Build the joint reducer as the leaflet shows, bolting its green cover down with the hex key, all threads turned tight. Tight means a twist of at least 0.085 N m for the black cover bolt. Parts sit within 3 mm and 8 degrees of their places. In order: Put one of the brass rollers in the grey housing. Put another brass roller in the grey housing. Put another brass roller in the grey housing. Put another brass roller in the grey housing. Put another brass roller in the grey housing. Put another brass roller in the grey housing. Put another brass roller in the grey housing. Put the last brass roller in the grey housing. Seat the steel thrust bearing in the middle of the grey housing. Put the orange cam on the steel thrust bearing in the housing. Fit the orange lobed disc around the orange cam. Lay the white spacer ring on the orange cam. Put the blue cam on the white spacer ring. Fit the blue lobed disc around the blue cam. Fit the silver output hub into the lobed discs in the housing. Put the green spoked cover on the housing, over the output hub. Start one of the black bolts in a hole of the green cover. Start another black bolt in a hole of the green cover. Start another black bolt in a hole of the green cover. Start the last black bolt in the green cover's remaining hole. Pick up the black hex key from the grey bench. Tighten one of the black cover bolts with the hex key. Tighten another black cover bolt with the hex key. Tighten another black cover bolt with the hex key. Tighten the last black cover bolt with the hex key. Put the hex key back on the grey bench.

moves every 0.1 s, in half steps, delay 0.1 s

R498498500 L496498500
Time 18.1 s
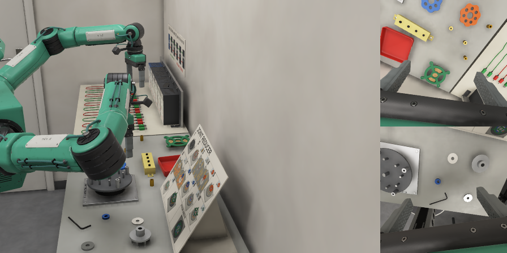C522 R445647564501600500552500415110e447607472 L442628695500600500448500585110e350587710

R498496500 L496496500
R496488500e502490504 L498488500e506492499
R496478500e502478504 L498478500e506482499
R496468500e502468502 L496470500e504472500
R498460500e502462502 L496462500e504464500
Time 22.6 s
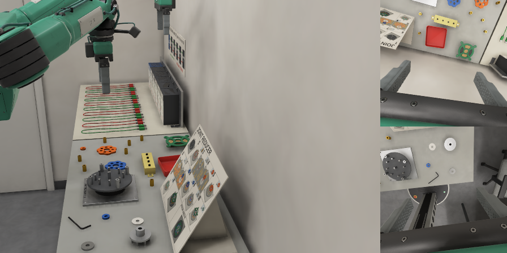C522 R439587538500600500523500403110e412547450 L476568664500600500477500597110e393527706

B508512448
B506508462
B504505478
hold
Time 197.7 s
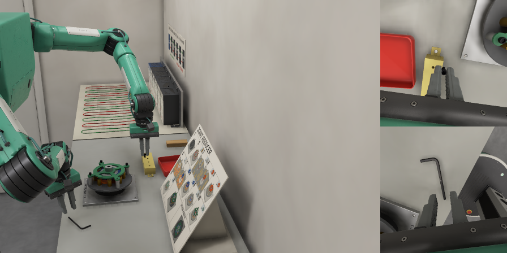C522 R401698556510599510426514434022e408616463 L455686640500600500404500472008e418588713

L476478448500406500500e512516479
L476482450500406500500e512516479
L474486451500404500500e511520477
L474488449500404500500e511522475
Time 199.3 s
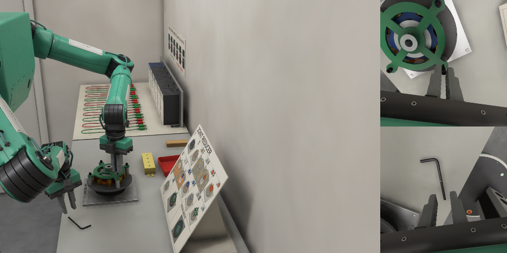C522 R401699556510599510426514434022e408616463 L436683596500600500591500458008e425610687

hold
hold
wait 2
L498504502
L498508502
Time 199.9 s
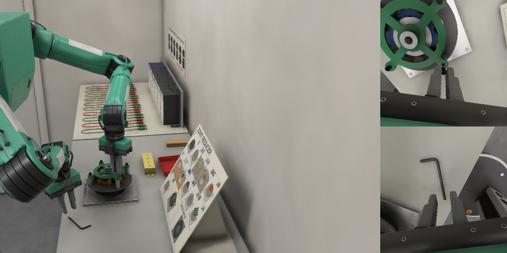C522 R401698556510599510426514434022e408616463 L436683595501600500591499459008e425610686

L498510500
L498508500
L496508500
L498508502
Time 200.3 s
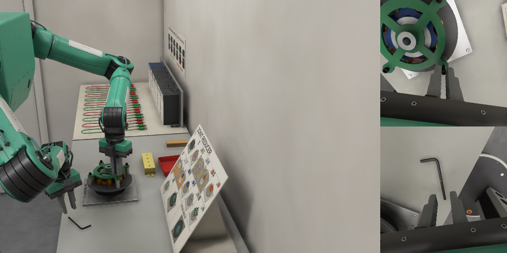C522 R401698556510599510426514434022e408616463 L436685595501600500591499459008e425612685

L498508502
L498508502
hold
hold
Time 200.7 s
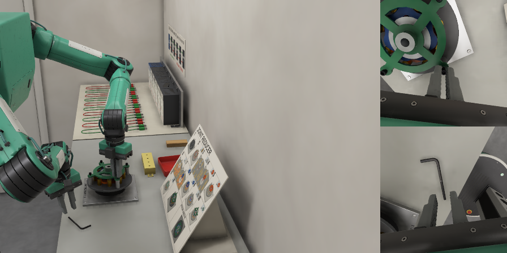C522 R401698556510599510426514434022e408616463 L436687595501600500591499459008e425613685

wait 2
L498500502
L498502502
L498504502
hold
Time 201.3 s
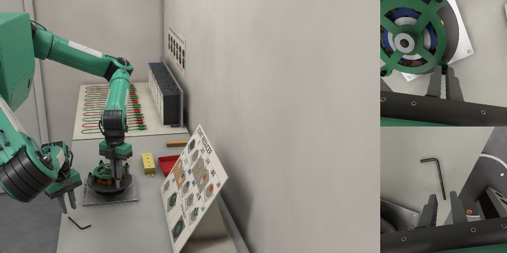C522 R401698556510599510426514434022e408616463 L436688595501600500591499459008e425613685

L498502500
hold
hold
R501522506 L498502500500546500500
R503546510 L498500500500594500500e519464492
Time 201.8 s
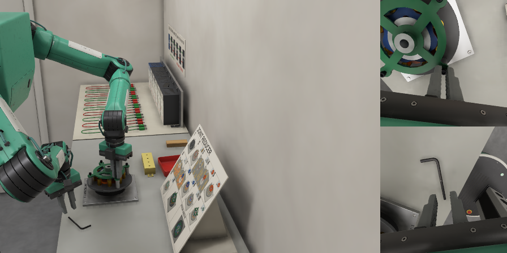C522 R402699556510599510426514434022e408616463 L435688595501600500590499456008e424613685

R503556510 L498500500500614500500
R503550506e504520520 L498500500500616500500
R502532504 L498500500500616500500
R500512502500502500478 L498500500500616500500
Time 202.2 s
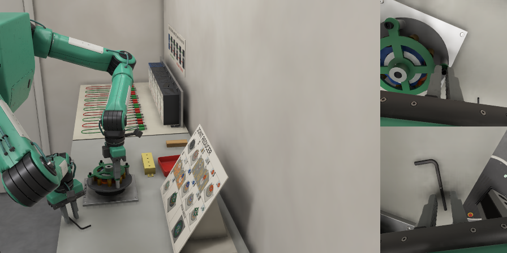C522 R403710558510599509426514434022e408621467 L435688596500600501528500404008e428605683

L498500500498614500500e515462488
L498500500498614500500
L498500500498614500500
L498500500500614500500
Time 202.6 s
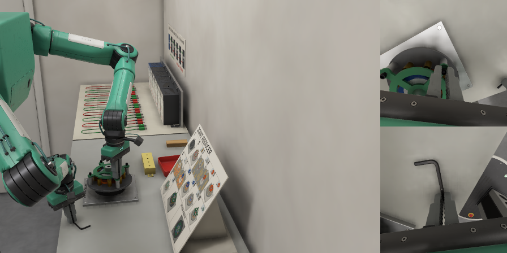C522 R403711558510599509426514434004e408622468 L435688596500600500447500415008e432598681

L498500500500616500500e512466485
L498500500498616500500
L498500500498614500500
L498500500498614500500e508472485
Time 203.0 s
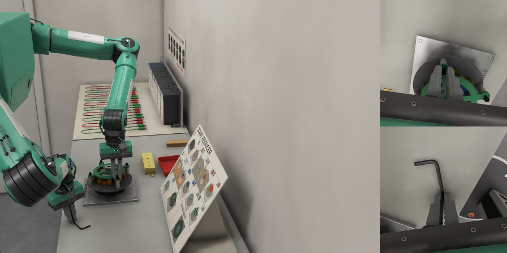C522 R403711558510599509426514434004e408622468 L436688596500600500400500494008e434590677

L498500500500616500500
L498500500500614500500
L498500500500614500500
L498500500498614500500e506474483
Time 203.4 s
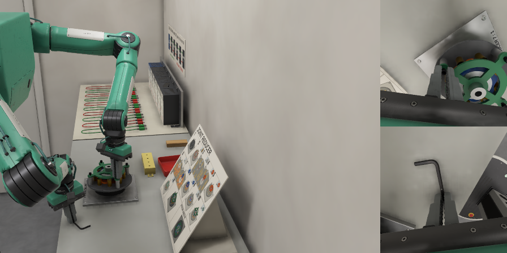C522 R403711558510599509426514434004e408622468 L436688596500600500423500563008e436585674

L498500500498614500500
L498500500500616500500
L498500500500614500500
L498500500500614500500
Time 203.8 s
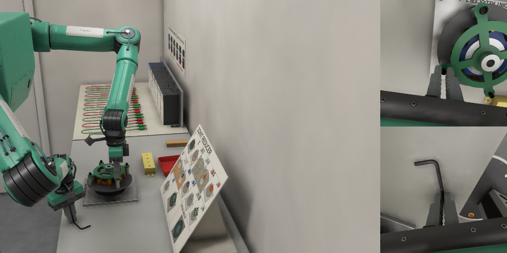C522 R403711558510599509426514434004e408622468 L436688596500600500497500600008e437580671

L498500500500614500500e504482479
L498500500500616500500
L498500500500614500500
L498500500500606500500
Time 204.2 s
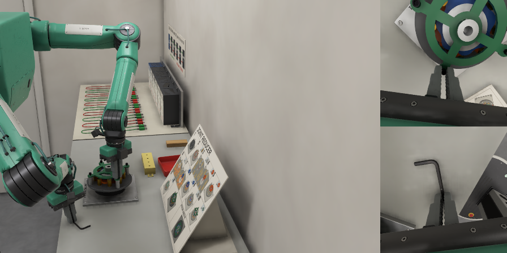C522 R403711558510599509426514434004e408622468 L436688595500600501572500569008e438575667

L498496500500568500500e503484490
L498494500500526500500
L498492500
hold
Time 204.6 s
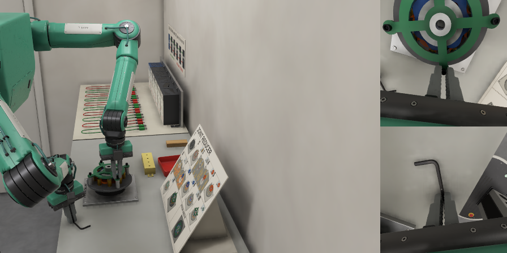C522 R403711558510599509426514434004e408622468 L436688595500600501594500535008e438573665

hold
L498492500498500500511
hold
hold
hold
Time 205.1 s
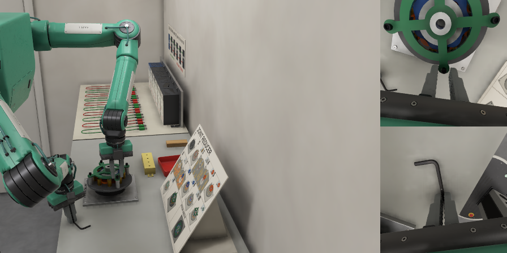C522 R403711558510599509426514434004e408622468 L436687595500600500594500535019e438572665

L498492502500496500500
L498478502498488500500
L498466500494470505500
L498464496489444509500
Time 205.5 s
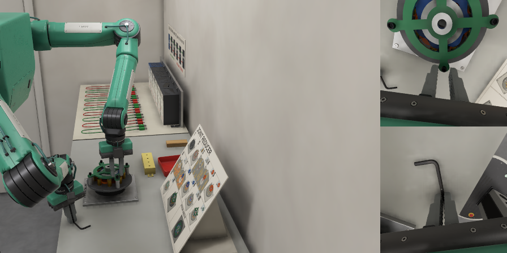C522 R403711558510599510426514434004e408622468 L436684595499600499591501541019e438570668

L495466494487422513500
L495468491488410519500e491508547
R500494502500496498500 L497470488489408523531e491506541
R504480504499488494500 L497474488489408525500e491512543
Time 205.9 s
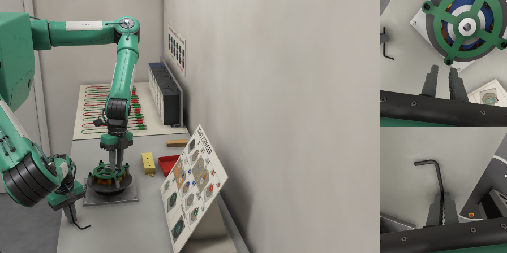C522 R403710558510599510426514434004e408622468 L435677593492599488553515583019e436571677

R515464506500474484500 L497474488491406529500e490514539
R526456513501454470500 L494476487494406535500e490512537
R532454517499442456500 L494476485496410537500
R538448518496436444500 L496476484498410540500
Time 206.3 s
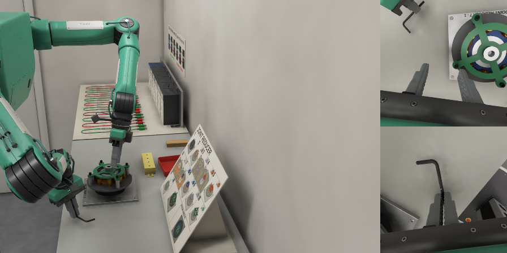C522 R406705559520597513442522421004e410618467 L435673591484595475493524597050e434572683

R538448518491434441500e519480504 L496478482501412544500
R536450516485434441500 L496480482501414548500
R532454515480442450500e508490501 L498478480504416550500e495510513
R526458515480456462500e506494503 L498478478506416552500
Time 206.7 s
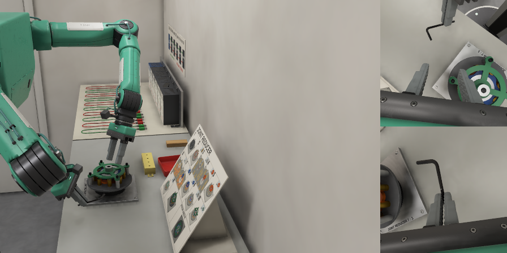C522 R415693563552582525504527404004e413614468 L434668586474588459424507564050e432576689

R524458513476460468500e508490503 L497478474508420555500
R528452515470456469500e517482506 L497480474511424559500
R530450517466450466500e515480504 L497482474511430559500
R530452515461448460500e513482505 L497486472510436555500
